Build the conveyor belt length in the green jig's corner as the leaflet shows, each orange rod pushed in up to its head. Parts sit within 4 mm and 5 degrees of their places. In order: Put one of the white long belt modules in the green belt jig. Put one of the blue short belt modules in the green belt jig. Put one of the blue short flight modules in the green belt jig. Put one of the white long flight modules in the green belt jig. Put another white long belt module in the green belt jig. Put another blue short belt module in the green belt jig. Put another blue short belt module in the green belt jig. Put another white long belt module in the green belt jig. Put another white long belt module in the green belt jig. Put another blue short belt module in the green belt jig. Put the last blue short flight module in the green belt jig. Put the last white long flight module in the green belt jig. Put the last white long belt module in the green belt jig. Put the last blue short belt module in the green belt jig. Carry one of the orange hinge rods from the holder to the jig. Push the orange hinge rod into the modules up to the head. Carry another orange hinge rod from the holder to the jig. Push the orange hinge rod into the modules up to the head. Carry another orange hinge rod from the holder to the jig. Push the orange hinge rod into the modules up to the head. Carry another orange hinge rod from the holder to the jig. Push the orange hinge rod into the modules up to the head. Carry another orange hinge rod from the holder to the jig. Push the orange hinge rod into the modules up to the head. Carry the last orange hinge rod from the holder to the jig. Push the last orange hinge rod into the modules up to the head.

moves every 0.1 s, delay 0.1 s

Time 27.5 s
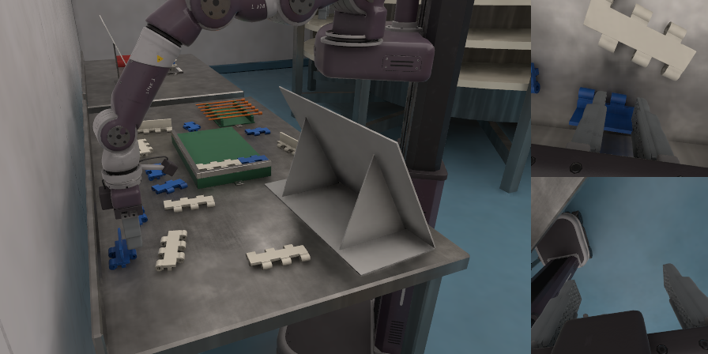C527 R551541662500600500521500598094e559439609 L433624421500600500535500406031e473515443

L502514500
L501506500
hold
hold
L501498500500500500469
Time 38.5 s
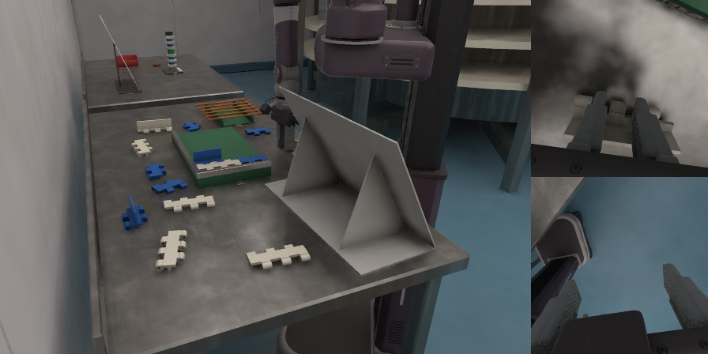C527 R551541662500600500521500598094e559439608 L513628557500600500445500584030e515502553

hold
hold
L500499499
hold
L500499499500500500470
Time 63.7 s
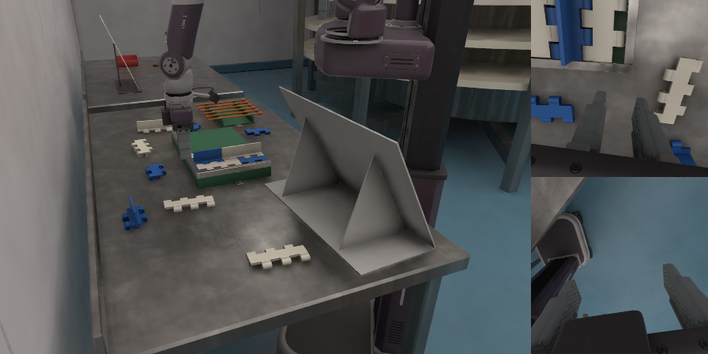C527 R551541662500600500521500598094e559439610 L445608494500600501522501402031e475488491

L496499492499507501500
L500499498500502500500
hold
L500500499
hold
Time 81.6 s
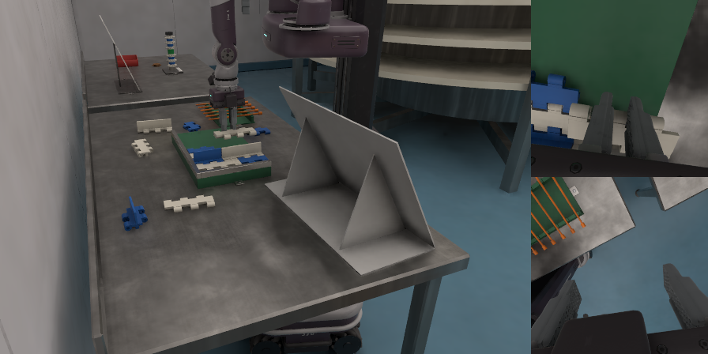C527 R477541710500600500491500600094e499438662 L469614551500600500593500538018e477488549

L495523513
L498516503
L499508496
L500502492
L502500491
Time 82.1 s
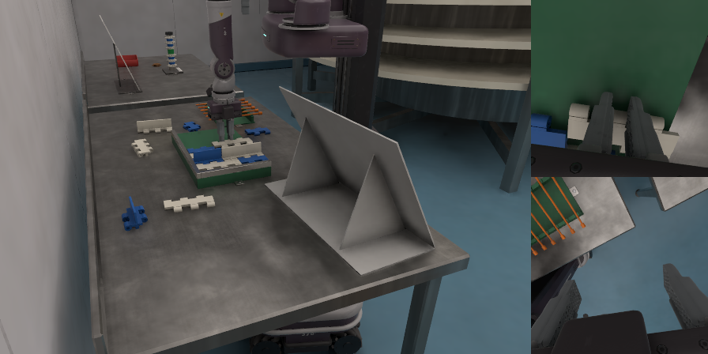C527 R477541710500600500491500600094e499438662 L466624557500600500593499538018e475498553

L505500490
L504499490
L504499492
L503500495
hold
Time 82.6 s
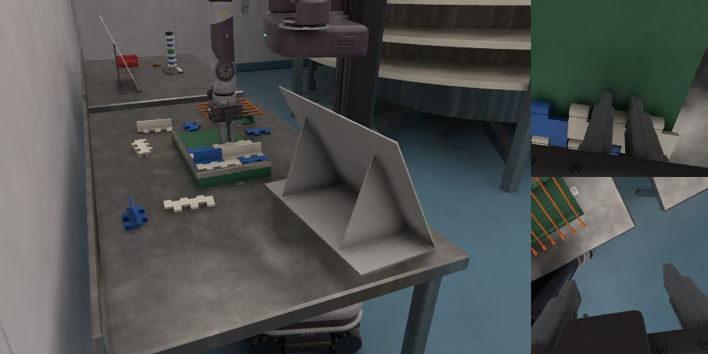C527 R477541710500600500491500600094e499438662 L467624553500600500593500538018e476498549

hold
hold
hold
hold
L501499498
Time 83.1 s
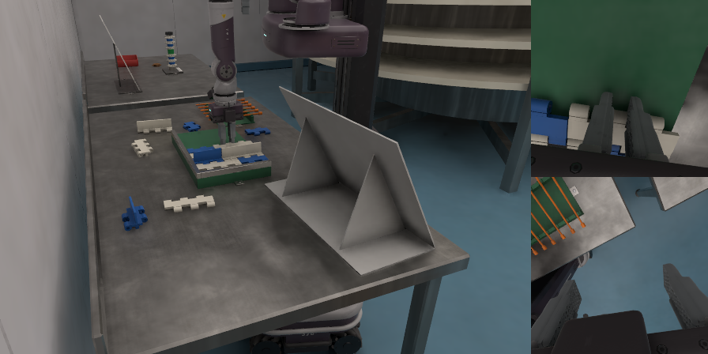C527 R477541710500600500491500600094e499438662 L467624552500600500593500538018e476498549

hold
hold
hold
L501499499500500500510
L501499499500500500509
hold
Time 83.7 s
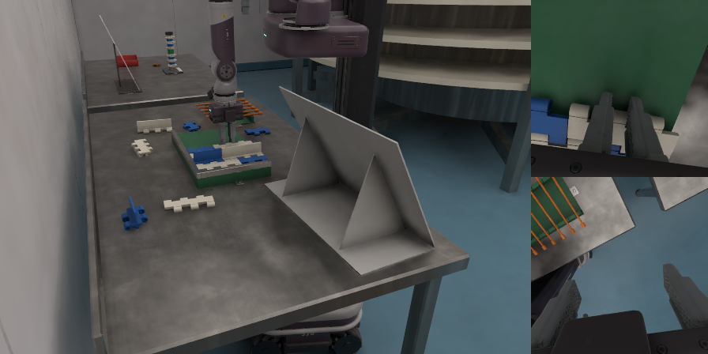C527 R477541710500600500491500600094e499438662 L468624552500600500593500538023e476498549

L501500499
L501496499
L501487499
L500476498
L499465495
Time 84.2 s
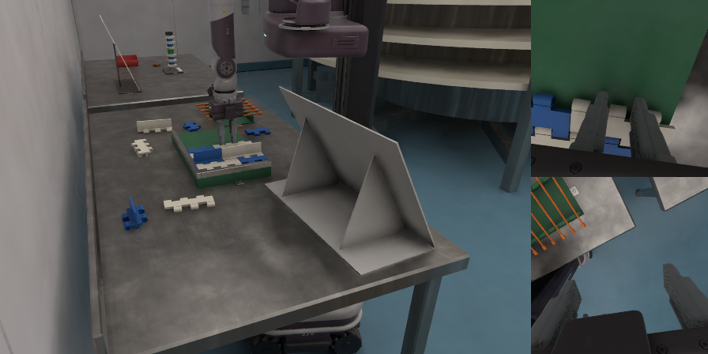C527 R477541710500600500491500600094e499438662 L468622552500600500593500538027e477496549

L496467483
L491478464500501500500
L488492448
L486500441500502500500
L486505439
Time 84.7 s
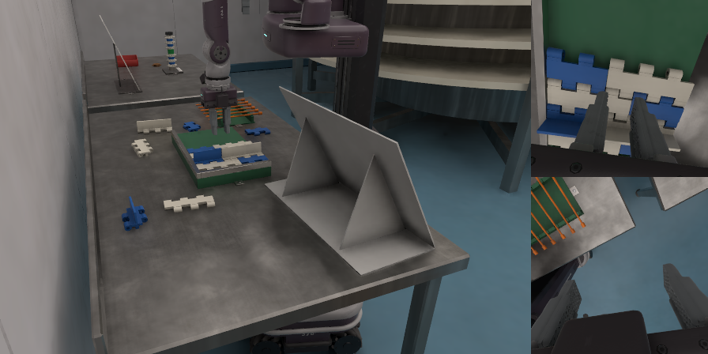C527 R477541710500600500491500600094e499438662 L464609536500600501593500537027e475483538

L486506439499502500500
L486506439499502500503
L486506439
Re500501500 L486507439498501500500e477506446
Re499501499 L487507439498502501500e482507449
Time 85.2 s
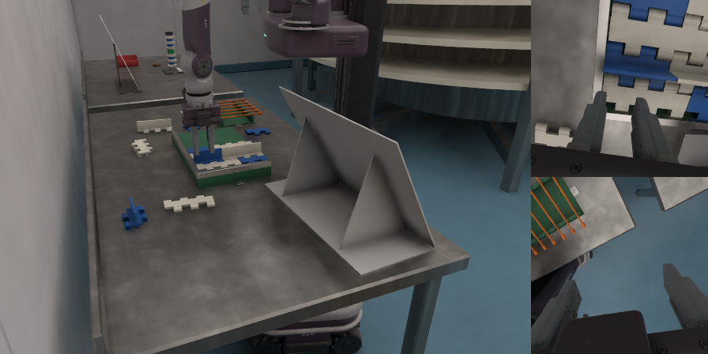C527 R477541710500600500491500600094e499438662 L456612505500600502594499533030e468486512

L487507440
L488507441499501500500
L490505449499501500500
L493503462
L495501477
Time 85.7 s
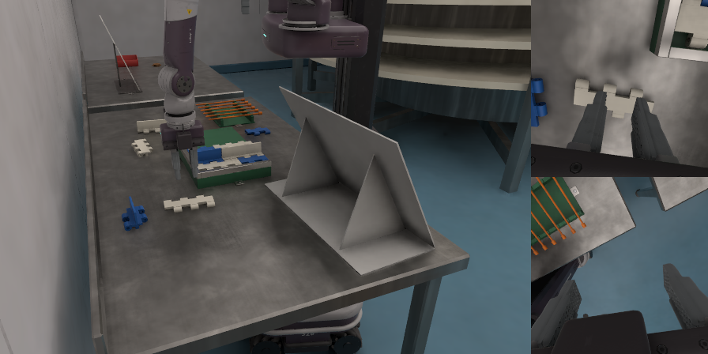C527 R477541710500600500491500600094e499439662 L449615476500600501595500531030e466491491

hold
hold
L501499500
hold
hold
L499510505
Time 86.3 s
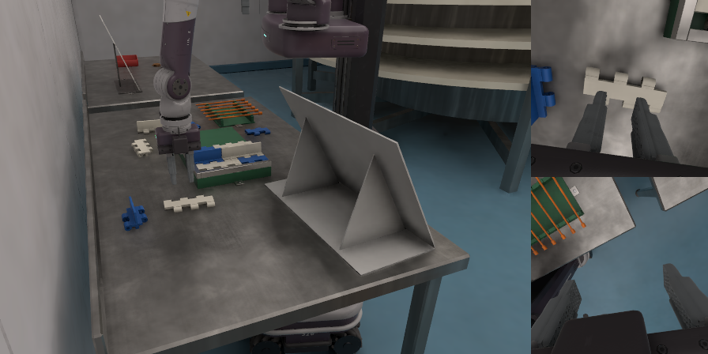C527 R477541710500600500491500600094e499439662 L448615472500600500595500531030e467493488

L497521511
L497528513
L498529510
L500526506
L501519503
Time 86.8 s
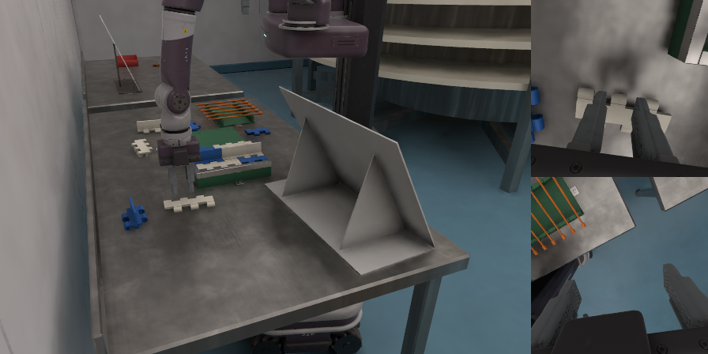C527 R477541710500600500491500600094e499439662 L447626477500600500595500531030e464503490

L501510501
L501503500500501501500
hold
hold
hold
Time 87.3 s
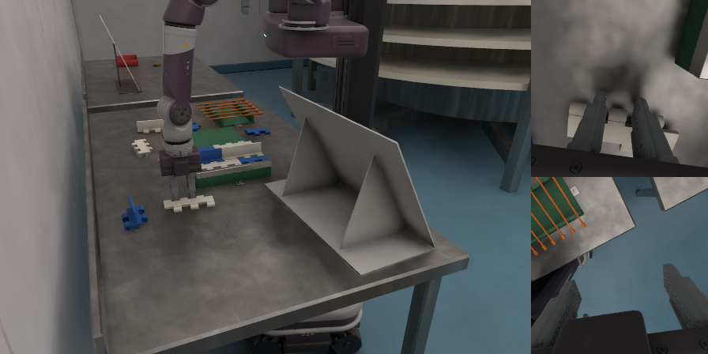C527 R477541710500600500491500600094e499439662 L447631477500600500595500530030e463508490

L501499500500500500470
hold
hold
hold
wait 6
L501491500
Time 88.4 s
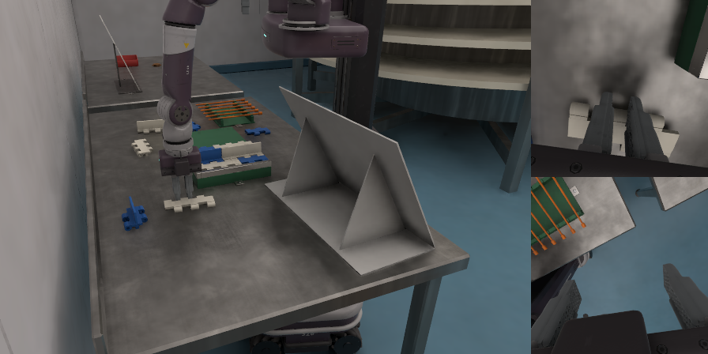C527 R477541710500600500491500600094e499439662 L447631477500600500595500530018e463508490

L501481500
L500469500
L500461501
L501457506
L501458515501499499500
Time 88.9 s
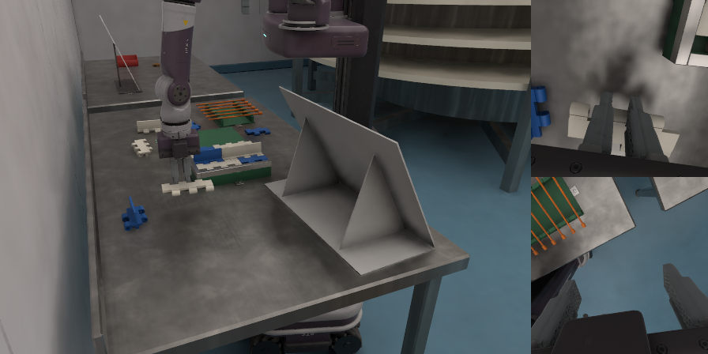C527 R477541710500600501491499600094e499439662 L447618478499600500595501530018e464497491

L502472533
L502487550500498499500
L503497560500498500500
L503499562501498500500
L503501562501498500500
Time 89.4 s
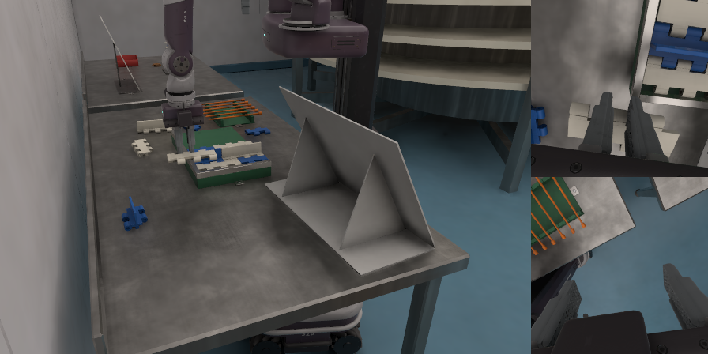C527 R477541710500600501491499600094e499439662 L447608500500600500594500533018e461483504

L502501562
L502501561500498500500
L501500561
L501500560501498500500
L501500557
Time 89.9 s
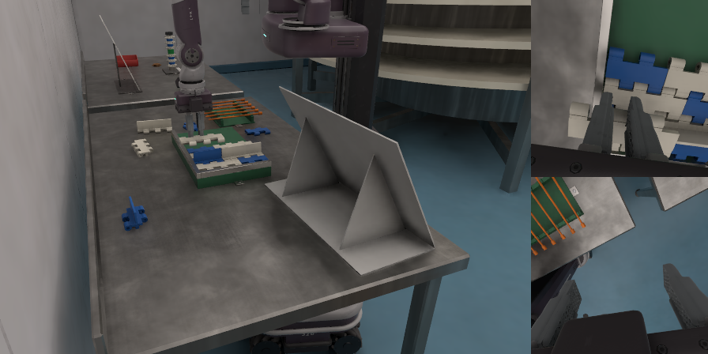C527 R476541710500600501491499600094e499439662 L448609532499600499593501536018e456483530

L500500544501499500500
L500499529501499500500
L499499514
L499499505
hold
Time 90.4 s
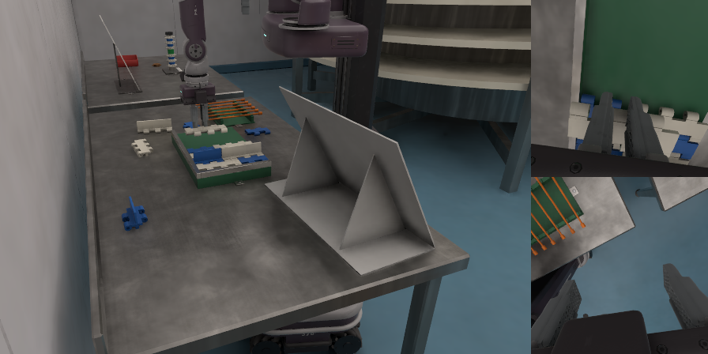C527 R477541710500600500491500600094e499438662 L448609549500600500593500538018e457483547

hold
L498506507
L495514516
L493521522
L491524522
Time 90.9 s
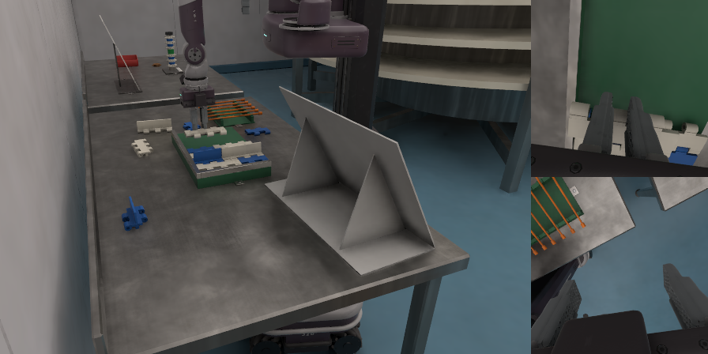C527 R477541710500600500491500600094e499439662 L446613553500600500593500538018e456486550

L493524514
L495520503
L500511494
L504504489
L506500488
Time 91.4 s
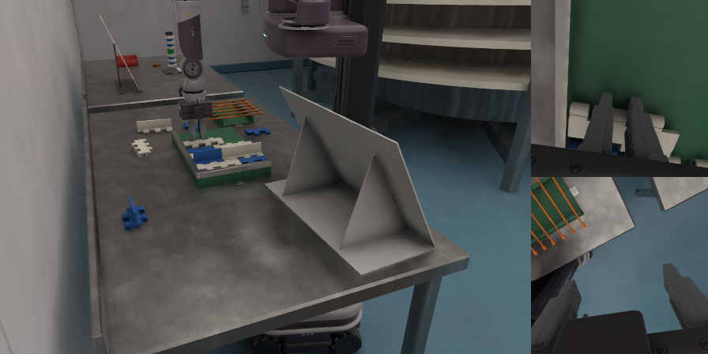C527 R476541710500600500491500600094e499438662 L444623557500600500593500538018e453497555

L506500489
hold
hold
L502499499
hold
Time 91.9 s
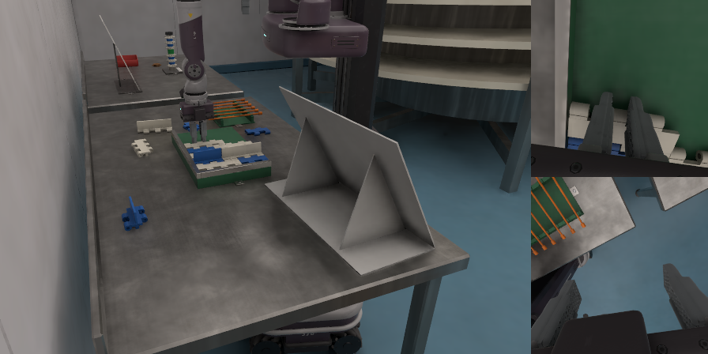C527 R477541710500600500491500600094e499439662 L445623554500600500593500538018e455498551

hold
hold
hold
L501500499
L501500498
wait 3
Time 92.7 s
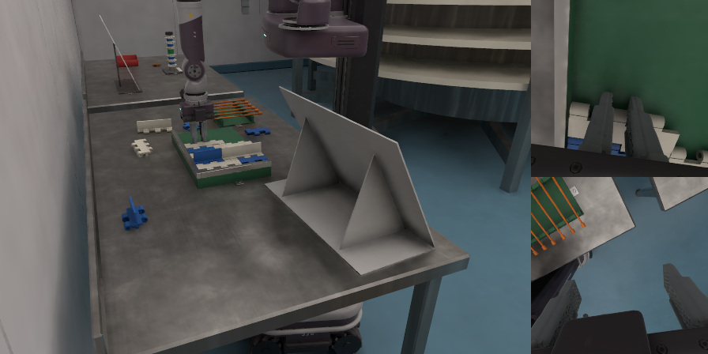C527 R477541710500600500491500600094e499438662 L445624553500600500593500538018e455498551

L501499499500500500510
L501499499500500500509
hold
hold
L501495499
L501486499
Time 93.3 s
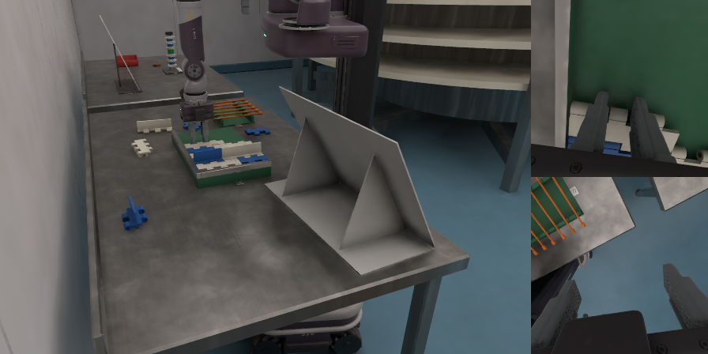C527 R477541710500600500491500600094e499438662 L445623553500600500593500538027e455498551

L500474502500502500500
L499464507500505500500
L497467519500513500500
L494482535500524500500
L492496548500532499500
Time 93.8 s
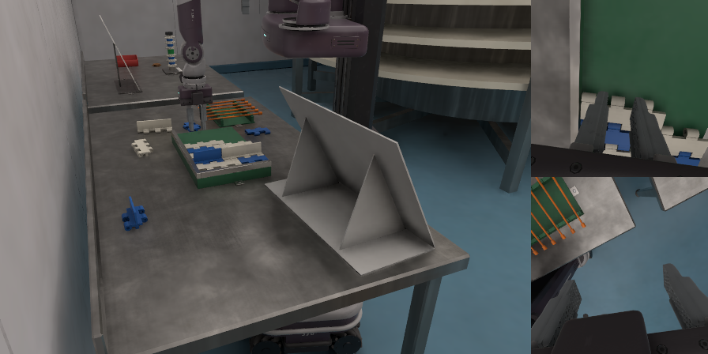C527 R477541710500600500491500600094e499438662 L444610557499600500596501530027e454485554

L490504556500537499500
L488506561500540500503
L487507563500542501500
L489507563501542500500
L489507561501541500500
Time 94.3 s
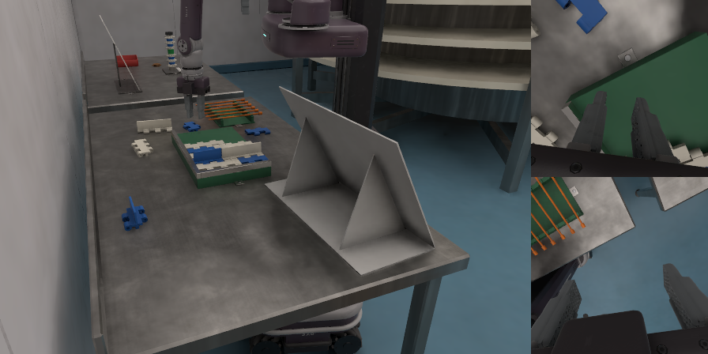C527 R476541710500600500491500600094e499438662 L439612585500600500594500465030e457488575

L490507555501537500500
L493505541501528500500
L496502526501518500500
L499501512501509500500
hold
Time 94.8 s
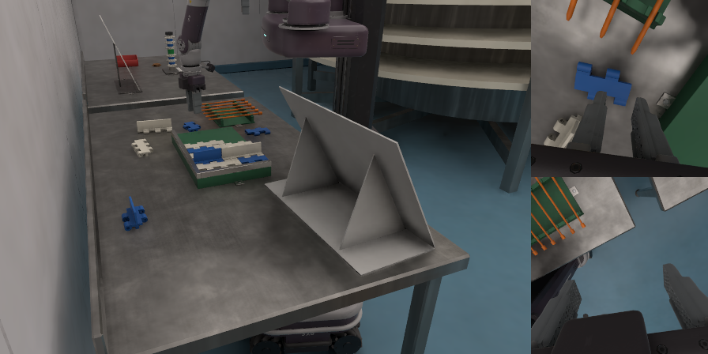C527 R476541710500600500491500600094e499438662 L434614610500600499561499421030e462499586

hold
hold
L505509504
L509519508
L510527509
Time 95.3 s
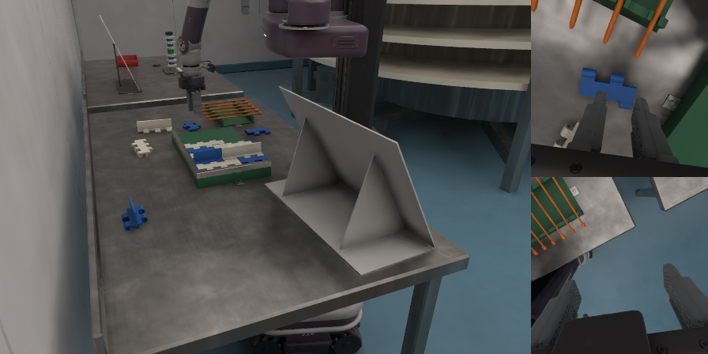C527 R477541710500600500491500600094e499438662 L434615611500600500559500419030e463501587

L508529507501500501500
L505526504
L502519501
L501510499
hold
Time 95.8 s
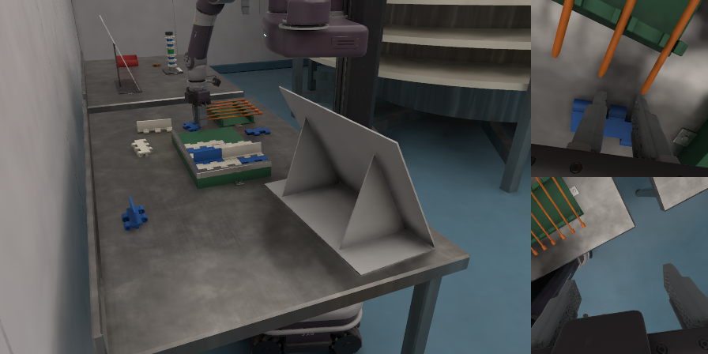C527 R477541710500600500491500600094e499438662 L437629615500600500559500419030e465514589

hold
hold
hold
L501500499500500500470
hold
L501499499
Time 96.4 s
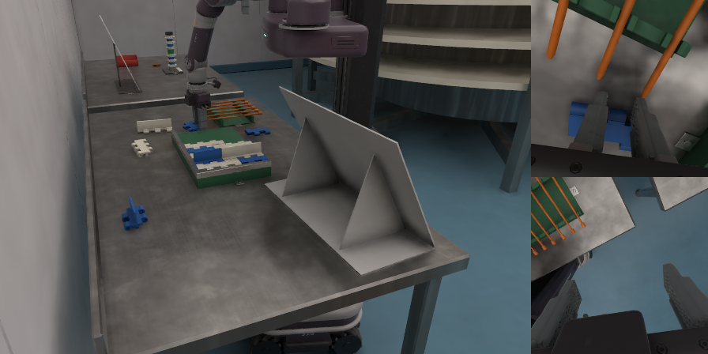C527 R477541710500600500491500600094e499438662 L437631615500600500559500419018e465515589

hold
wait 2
L501489499
L501478499
L501465500
L502457498500498500500
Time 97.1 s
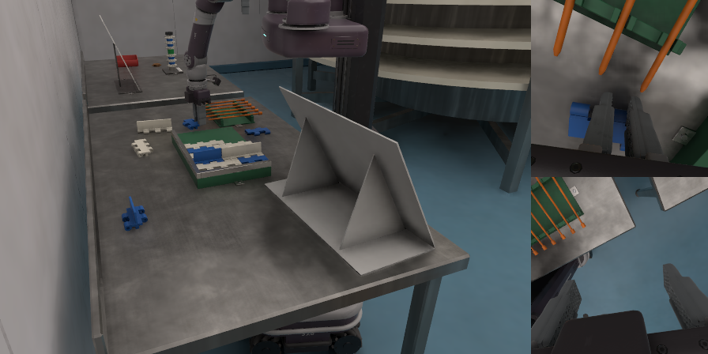C527 R477541710500600500491500600094e499438662 L437626615500600501559501419018e465511589

L508455488500492500500
L517461476500484499500
L528477461499474499500
L535492449499467499500
L537500446499465499500
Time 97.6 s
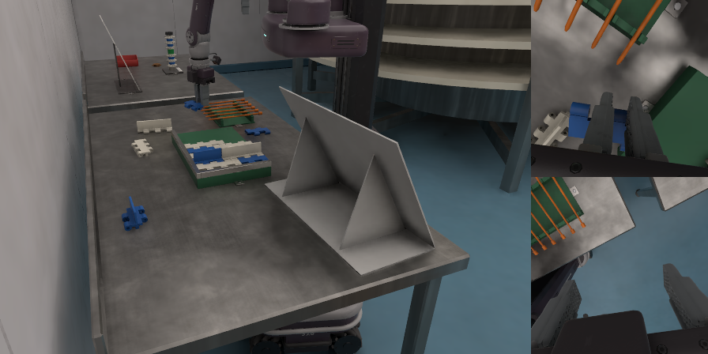C527 R477541710500600500491500600094e499438662 L443608606499600501575501434018e466488586

L535501449499466500500
L535502449499465500500
L538502446500464499500
L539502445500463499500
L538501446500463500500
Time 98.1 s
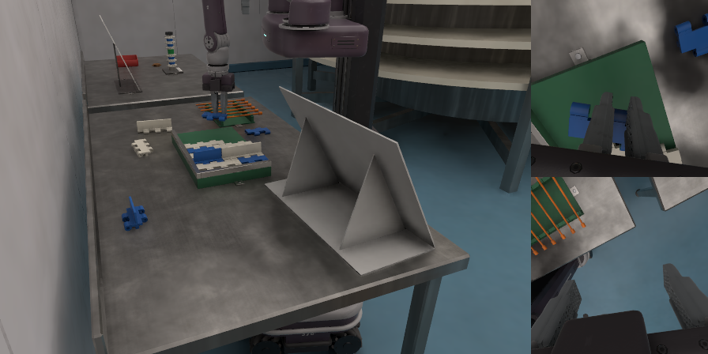C527 R477541710500600500491500600094e499438662 L462609579500600501600501491018e463482578

L531501455499469500500
L523501468499479500500
L513500482499488500500
hold
hold
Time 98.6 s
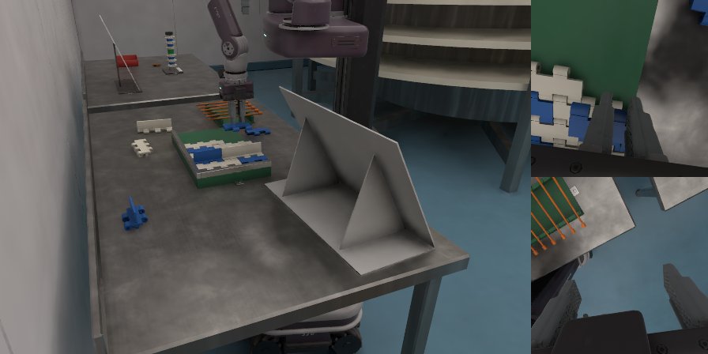C527 R477541710500600500491500600094e499438662 L475610560499600501593500537018e458486569

hold
L501501500
L498506506
L496513515
L493519523
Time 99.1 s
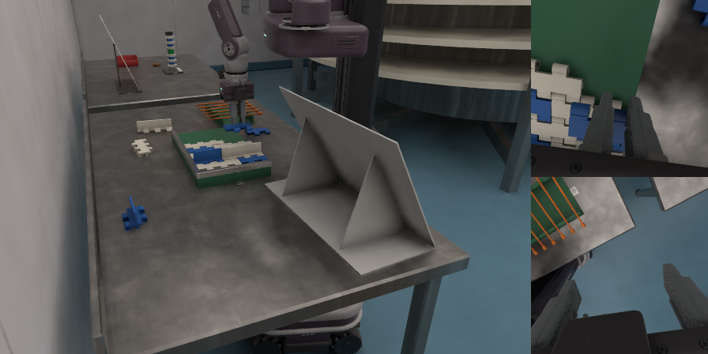C527 R477541710500600500491500600094e499438662 L475611561500600501593500538018e458487570

L492523526
L494523518
L497520507
L498512498
L499505494
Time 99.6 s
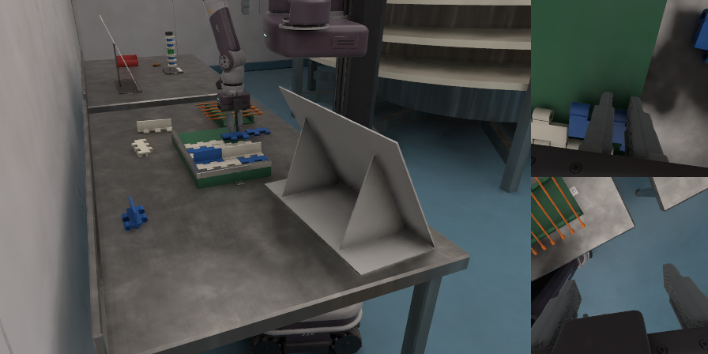C527 R477541710500600500491500600094e499438662 L472622571500600500593500538018e461497579

L501501492500500500500
L504500491
L505499490
L505499490
L503499493
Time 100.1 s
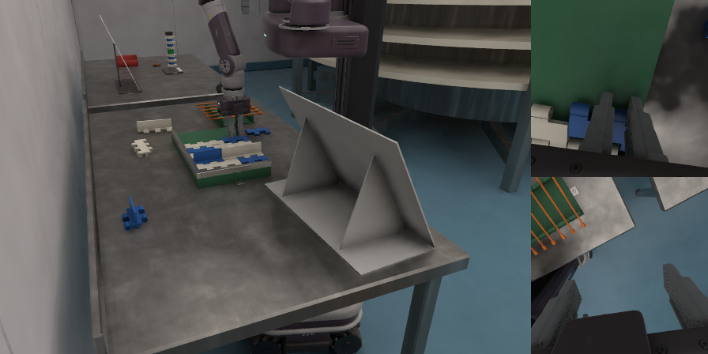C527 R477541710500600500491500600094e499438662 L473623567500600500593500538018e459499576

hold
hold
hold
L500500499500500500510
hold
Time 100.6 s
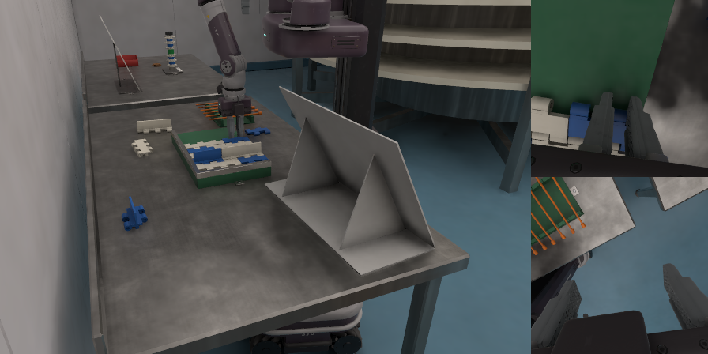C527 R477541710500600500491500600094e499438662 L473623565500600500593500538018e458499575

hold
L501499499
L501498499
L501490499
L500480498
L498467493500502500500
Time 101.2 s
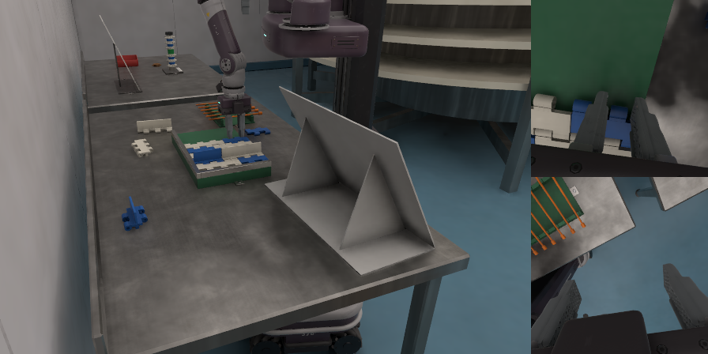C527 R477541710500600500491500600094e499438662 L473621565500600500593500538028e458498574

L494462484500506500500
L487472466500514500500
L480487449500520500500
L475497439500524500500
L474500436500525500500
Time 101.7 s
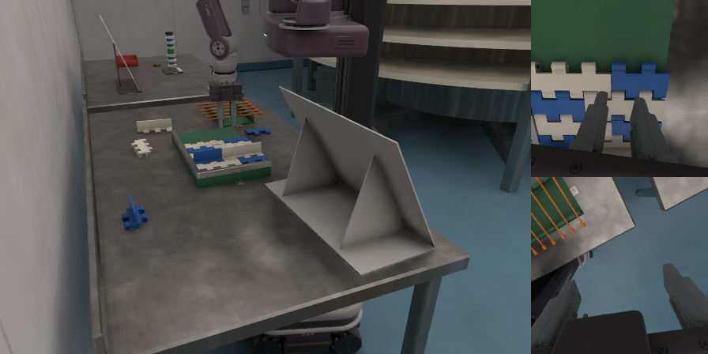C527 R477541710500600500491500600094e499438662 L467608549500600501599500517028e454484556

L474501436499525500500
L475500437499525500500
L475500438499525500500
L476500440499523501500
L482500454499518501500
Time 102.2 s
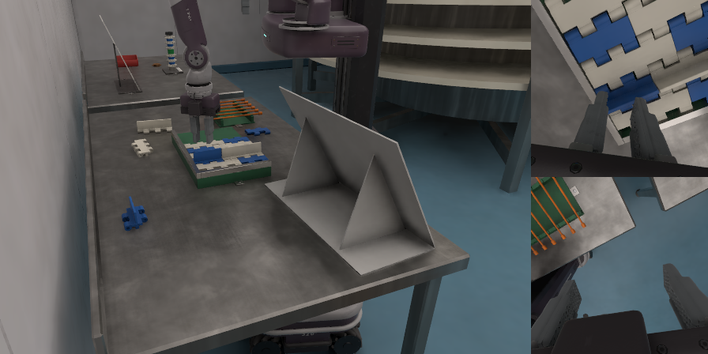C527 R477541710500600500491500600094e499439662 L453608517500600502596500473028e452482519

L488500469499512500500
L491500479499508500500
Re500501500 L491499482499507500500e499501487
Re500501500 L490498481500507501500e497500486
L492499479499508500500e500501486
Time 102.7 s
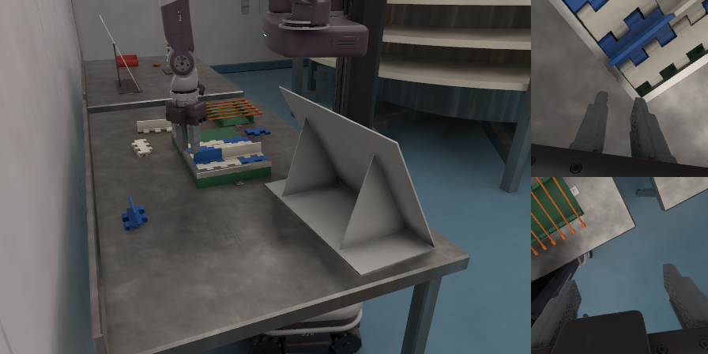C527 R477541710500600500491500600094e499439662 L447609502500600500589500454028e454483506

L489500471500511500500
L481500455500517500500
L475501443501522501500
L474504438501525501500
L475509438500525501500
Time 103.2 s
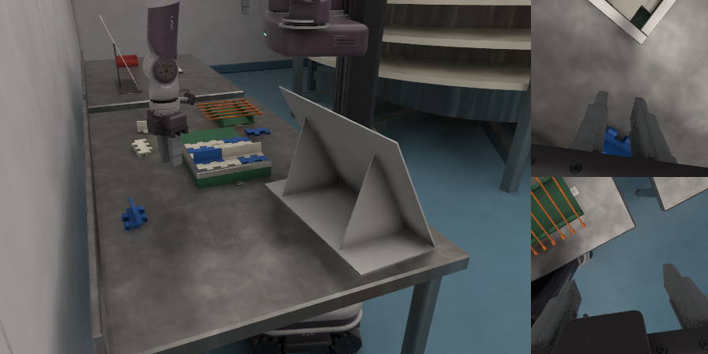C527 R477541710500600500491500600094e499439662 L440609485500600501576500435028e457486495

L476513440499525501500
L480514448499522501503
L486510462499516500500
L492506477498509500500
L497503490498504501500
